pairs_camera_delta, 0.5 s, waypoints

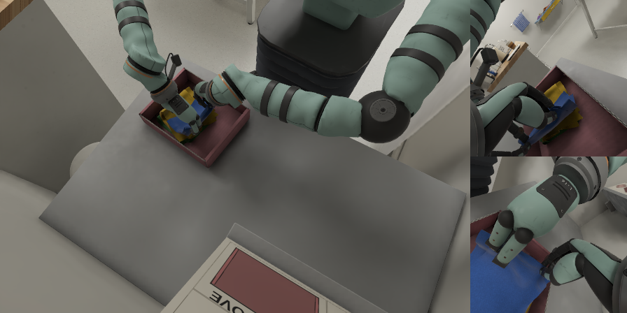R -115 -83 791, 3 37 93, 70 65 -28, 0, tips 14 37 102, 18 48 104, 3 48 104. L -70 -142 813, 3 37 93, 82 52 -23, 0, tips 13 -37 102, 18 -49 104, 4 -49 104. Base. Camera 1598, -3 -36 -93

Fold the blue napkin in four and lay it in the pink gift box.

R: position x=+12 y=+14 z=+13 rotation rx=-0.7 ry=+1.1 rz=+0.0 thumb thumb_x=+0 thumb_y=+11 thumb_z=-4 index index_x=-1 index_y=-10 index_z=-4 middle middle_x=+0 middle_y=-4 middle_z=-2 | L: position x=+13 y=+14 z=+12 rotation rx=-0.7 ry=+1.7 rz=-0.6 thumb thumb_x=+2 thumb_y=-12 thumb_z=-5 index index_x=-1 index_y=+10 index_z=-4 middle middle_x=+0 middle_y=+4 middle_z=-2 | base forward=+0 left=+0 turn_left=+0.0
